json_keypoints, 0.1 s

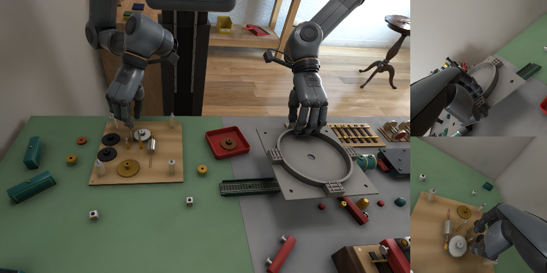R 411 -193 83, 0 0 -100, 82 -58 0, 10, tips 17 28 124, 25 65 125, 6 44 75, -13 40 67. L 520 227 124, 25 -1 -97, -97 7 -25, 20, tips 17 -25 123, 25 -62 125, 6 -61 124, -14 -67 121. Base. Camera 903 -113 510, -68 18 -71, 17 98 9
{"right": {"points": [410.8, -192.9, 203.3, 398.5, -184.1, 83.3, 423.3, -201.5, 83.3], "thumb": [16.6, 27.8, 123.8], "index": [25.2, 65.4, 124.7], "middle": [5.6, 43.8, 74.9], "ring": [-13.1, 40.3, 66.6]}, "left": {"points": [489.7, 228.1, 240.2, 500.5, 228.2, 119.0, 538.9, 225.6, 129.0], "thumb": [16.6, -25.4, 123.2], "index": [24.8, -61.9, 124.6], "middle": [5.6, -61.5, 124.4], "ring": [-14.3, -66.8, 121.4]}, "base": [0.0, 0.0, 0.000]}

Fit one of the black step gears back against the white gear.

{"right": {"points": [411.7, -215.1, 205.5, 397.2, -210.4, 85.5, 426.3, -219.6, 85.5], "thumb": [16.6, 27.3, 123.7], "index": [24.9, 65.6, 124.8], "middle": [5.6, 43.9, 75.3], "ring": [-13.2, 40.4, 66.3]}, "left": {"points": [488.2, 227.5, 241.5, 507.3, 227.1, 122.4, 531.2, 225.5, 128.8], "thumb": [21.2, -62.6, 108.2], "index": [22.9, -37.6, 113.2], "middle": [5.6, -47.8, 117.6], "ring": [-13.4, -60.3, 119.4]}}
